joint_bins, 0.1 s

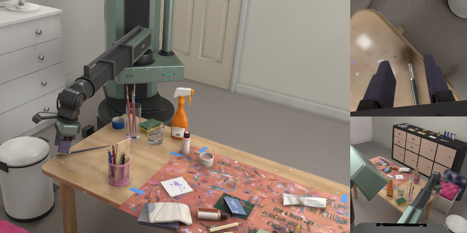R joints 28 182 171 -11 -81 -130, 721 -403 472, 5 -24 -97, -98 -21 0, 40. Torso joints 180. Base. Camera 1941 -367 1225, -85 26 -46, 26 96 6

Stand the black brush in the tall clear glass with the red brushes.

128 128 128 128 128 128 108 121 128 128 128
